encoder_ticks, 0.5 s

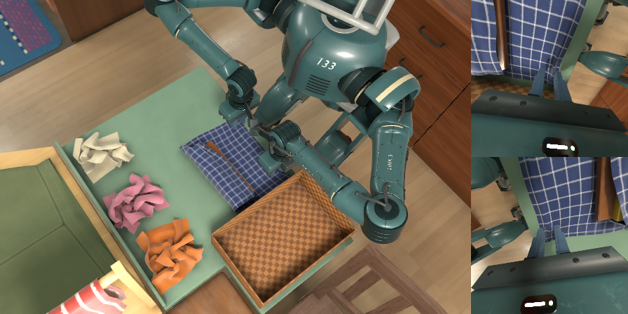R joints 103 24 -106 129 -88 74 13, 291 -51 34, 0 1 -100, 100 -1 0, 19. L joints 102 42 -108 136 90 -76 2, 296 129 32, -1 -1 -100, -100 -1 1, 19. Torso joints 248. Base. Camera 734 437 1212, -28 -31 -91, -79 61 4
3215,2326,845,3516,1049,2894,2197,19,3212,2529,819,3592,3071,1179,2074,19,248,0,0,2048

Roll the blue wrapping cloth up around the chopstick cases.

3210,2323,841,3518,1042,2892,2203,19,3208,2526,817,3593,3065,1181,2080,19,248,0,0,2048
